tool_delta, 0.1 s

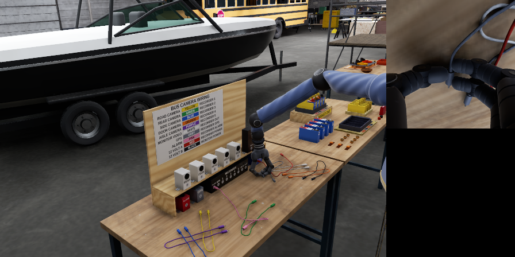R 378 1000 1797, 11 99 -13, 96 -7 26, 4, tips 0 -15 159, 15 10 160, -15 13 161. Base. Camera 1012, -2 35 94, 100 5 0

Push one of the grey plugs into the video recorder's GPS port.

R496501477500500500496t500508495i500495497m500492496 B500500500
